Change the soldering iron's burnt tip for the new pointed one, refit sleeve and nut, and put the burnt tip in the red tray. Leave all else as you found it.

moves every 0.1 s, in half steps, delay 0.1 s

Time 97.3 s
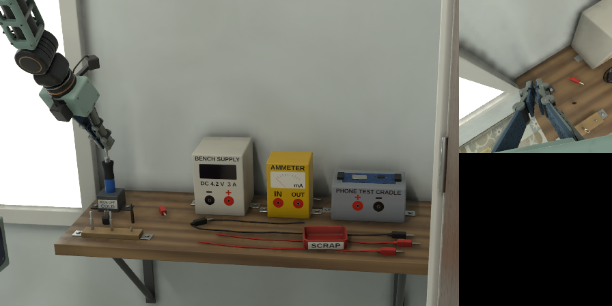C519 R426628640530581551586500449006e395505549

R500510497
R500510497
hold
hold
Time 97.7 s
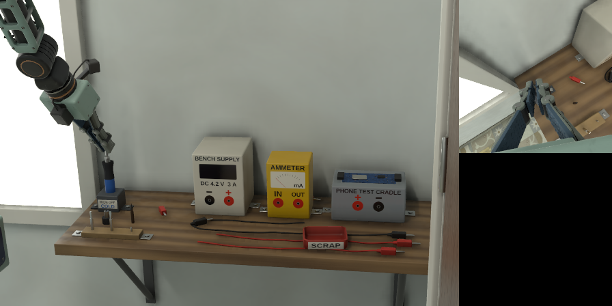C519 R426629640530581551586500450006e394506550

hold
R500502497499500501518
hold
hold
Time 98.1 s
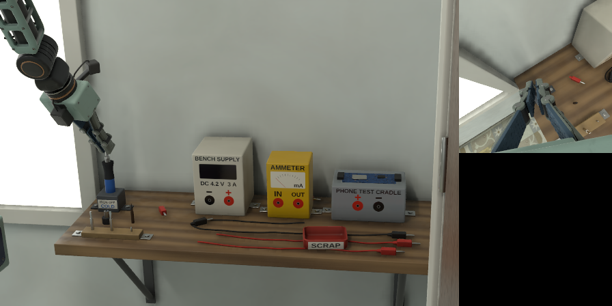C519 R426629640530581550586500450006e395506550

hold
hold
hold
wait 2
R489494480
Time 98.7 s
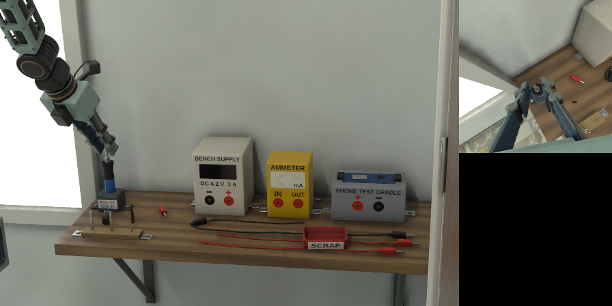C519 R426630640529581550586500449024e395506550

R482490459
R488494442501502499500
R504508435501506499503
R513536438500506500503
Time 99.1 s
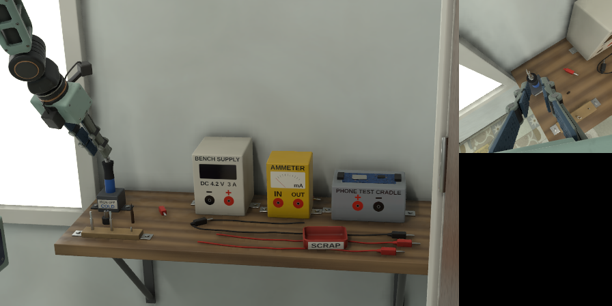C519 R424628631531581551586500449024e393502546

R512560446500504500500
R508578468
R502580487
R500574494
